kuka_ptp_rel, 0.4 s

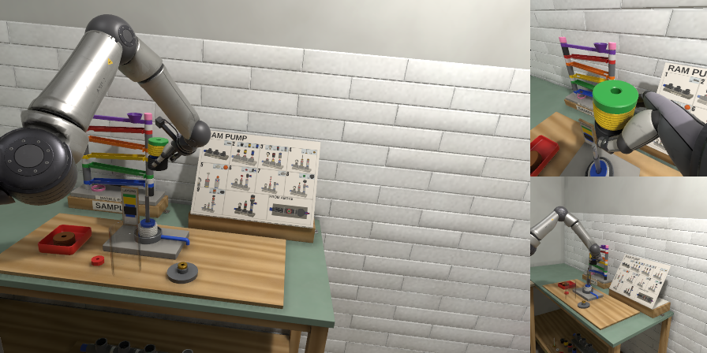R joints 142 21 -47 102 -87 61 106, 478 -391 281, 31 63 -71, 90 -44 0, 50, tips 13 8 104, 20 71 105, 5 71 105, -8 35 47. Torso joints 801. Base. Camera -521 -266 611, 85 -40 -34, -40 -91 9

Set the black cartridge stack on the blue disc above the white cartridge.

PTP_REL {A1 1.46, A2 -3.55, A3 1.79, A4 7.53, A5 4.12, A6 -2.68, A7 -5.67}
GRIP(35.1)
